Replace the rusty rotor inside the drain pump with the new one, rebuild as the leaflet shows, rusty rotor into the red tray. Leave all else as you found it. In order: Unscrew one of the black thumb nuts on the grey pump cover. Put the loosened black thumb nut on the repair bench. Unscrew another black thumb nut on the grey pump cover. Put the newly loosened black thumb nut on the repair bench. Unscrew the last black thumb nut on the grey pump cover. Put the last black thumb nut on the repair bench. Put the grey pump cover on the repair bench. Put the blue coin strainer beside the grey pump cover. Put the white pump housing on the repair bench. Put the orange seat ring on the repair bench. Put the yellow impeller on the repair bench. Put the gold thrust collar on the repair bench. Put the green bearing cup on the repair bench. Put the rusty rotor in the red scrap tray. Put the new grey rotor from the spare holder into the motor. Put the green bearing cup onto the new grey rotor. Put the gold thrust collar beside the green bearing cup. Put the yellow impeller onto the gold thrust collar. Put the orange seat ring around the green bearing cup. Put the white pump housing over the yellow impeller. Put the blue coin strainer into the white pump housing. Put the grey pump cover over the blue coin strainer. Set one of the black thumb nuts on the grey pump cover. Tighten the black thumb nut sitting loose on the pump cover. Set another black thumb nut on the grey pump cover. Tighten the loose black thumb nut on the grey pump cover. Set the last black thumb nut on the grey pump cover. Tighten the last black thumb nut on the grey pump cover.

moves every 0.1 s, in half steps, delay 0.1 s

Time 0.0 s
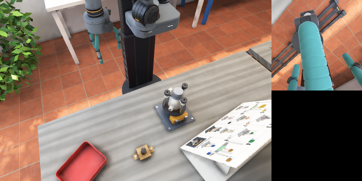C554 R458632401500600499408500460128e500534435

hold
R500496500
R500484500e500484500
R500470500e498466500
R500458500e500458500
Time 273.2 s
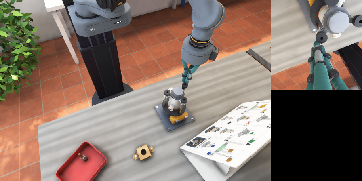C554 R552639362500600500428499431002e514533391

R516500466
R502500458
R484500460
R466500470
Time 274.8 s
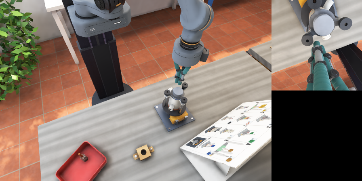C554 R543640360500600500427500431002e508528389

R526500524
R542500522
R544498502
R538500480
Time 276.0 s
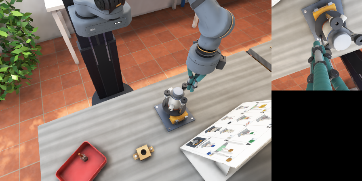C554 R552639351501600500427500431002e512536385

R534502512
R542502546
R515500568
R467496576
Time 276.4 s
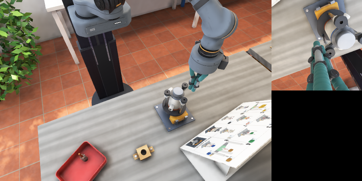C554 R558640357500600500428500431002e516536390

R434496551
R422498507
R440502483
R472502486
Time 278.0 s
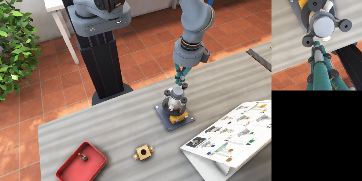C554 R543640360500600500427500432002e508529389

R532500524
R544500516
R548500492
R538500472
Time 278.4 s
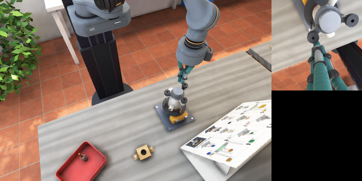C554 R549640364499600501427500431002e513531391

R528500464
R522500464
R510500460
R492500458
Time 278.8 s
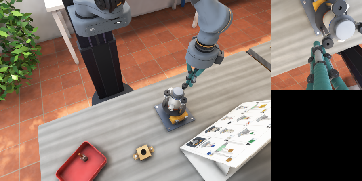C554 R556640358500600500428500431002e515536388

R474500466
R464500476
R488502488
R524500498
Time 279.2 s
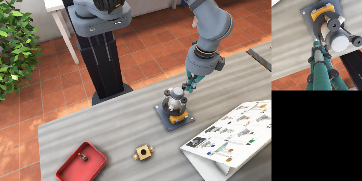C554 R552640351501600500427501431002e512536384

R540502528
R533502560
R493498574
R449498568
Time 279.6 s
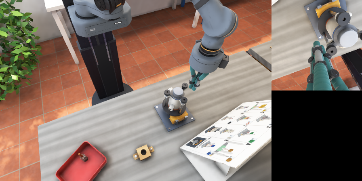C554 R556640361500600499428499431002e516534391

R426498529
R428500489
R458502464
R490502464
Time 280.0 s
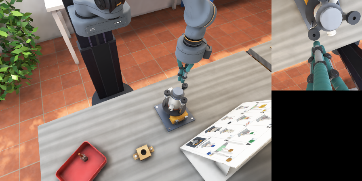C554 R543640363501600499427500431002e508527390

R510502492
R520500518
R534500524
R544500512
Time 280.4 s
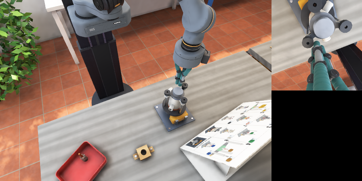C554 R545640363499600500427500432002e510529391

R544500490
R536500472
R528500464
R522500464
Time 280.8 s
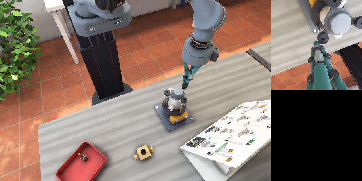C554 R553640360499600501427500431002e514534389

R512500458
R494500454
R474500464
R466500478
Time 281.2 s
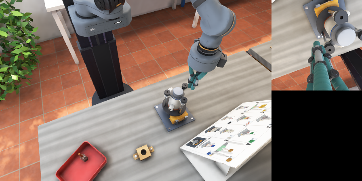C554 R555640353500600500428500431002e513537385

R492500490
R522500494
R526502496
hold
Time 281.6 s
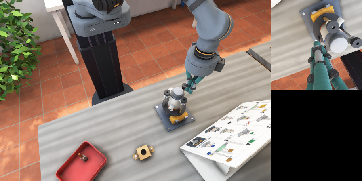C554 R554640351500600500428500431002e514539384

hold
hold
hold
hold
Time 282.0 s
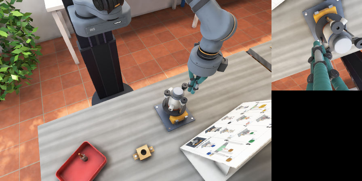C554 R555640350500600500428500431002e514539384

R502500502
hold
hold
hold
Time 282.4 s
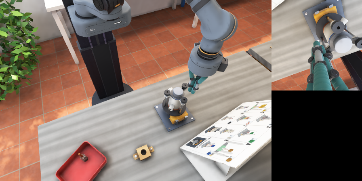C554 R555640351500600500428500431002e514539384

hold
R514500532
R523500564
R493500578
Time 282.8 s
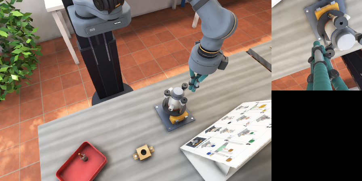C554 R558640357500600500428500431002e516537388

R451500568
R428498529
R426498487
R456502464
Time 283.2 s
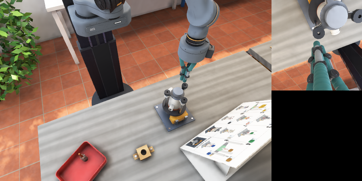C554 R545640364501600499428500431002e509527392

R492502462
R512502492
R520500518
R534500524
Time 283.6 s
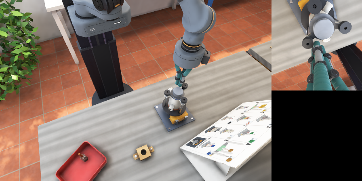C554 R544640362500600500427500432002e509528390

R544500512
R544502490
R534500474
R528500466
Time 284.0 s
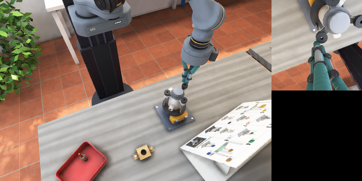C554 R552640362499600500427500431002e513532390

R522500466
R510500460
R496500458
R488500468
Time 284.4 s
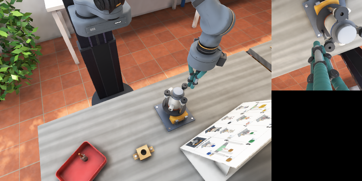C554 R556640356500600501427501431002e514537386

R486500480
R490502486
R492500484
R492490484
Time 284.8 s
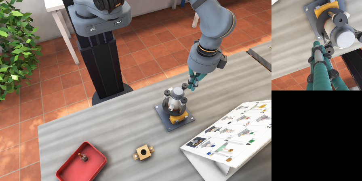C554 R556640354500600501427501431002e514538385

R492480486498498500500
R488476498500486500500
R486482512500472502518
R478490522500466502500
